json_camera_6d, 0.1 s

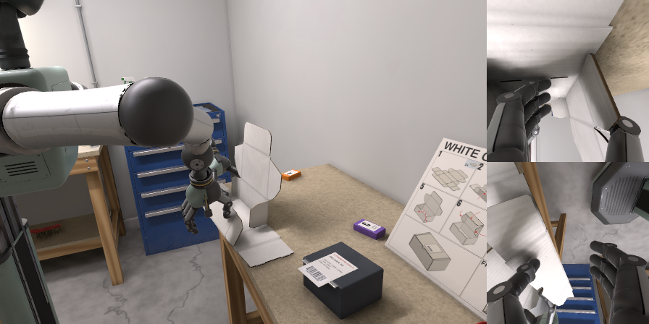R -100 163 942, 4 77 64, -95 23 -22, 79, tips 0 -54 143, 23 43 146, 0 43 147, -23 43 146. L -34 100 1149, 51 77 -38, 85 -39 36, 55, tips 0 38 145, 23 -35 147, 0 -35 147, -23 -34 147. Base. Camera 1367, -7 -94 -33
{"right": {"position": [-0.100, 0.163, 0.942], "rotation": [0.312, 0.599, -0.738, -0.949, 0.227, -0.217], "gripper": 0.079, "thumb": [0.000, -0.054, 0.143], "index": [0.023, 0.043, 0.146], "middle": [0.000, 0.043, 0.147], "ring": [-0.023, 0.043, 0.146]}, "left": {"position": [-0.034, 0.100, 1.149], "rotation": [-0.126, 0.506, 0.853, 0.851, -0.387, 0.355], "gripper": 0.055, "thumb": [0.000, 0.038, 0.145], "index": [0.023, -0.035, 0.147], "middle": [0.000, -0.035, 0.147], "ring": [-0.023, -0.034, 0.147]}, "base": [0.000, 0.000, 0.000]}

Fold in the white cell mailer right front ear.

{"right": {"position": [-0.085, 0.179, 0.898], "rotation": [0.286, 0.626, -0.726, -0.956, 0.233, -0.177], "gripper": 0.082, "thumb": [0.000, -0.056, 0.144], "index": [0.023, 0.042, 0.146], "middle": [0.000, 0.043, 0.147], "ring": [-0.023, 0.043, 0.146]}, "left": {"position": [-0.034, 0.118, 1.155], "rotation": [-0.110, 0.486, 0.867, 0.846, -0.412, 0.338], "gripper": 0.053, "thumb": [0.000, 0.034, 0.145], "index": [0.023, -0.039, 0.149], "middle": [0.000, -0.036, 0.147], "ring": [-0.023, -0.037, 0.147]}, "base": [0.000, 0.000, 0.000]}
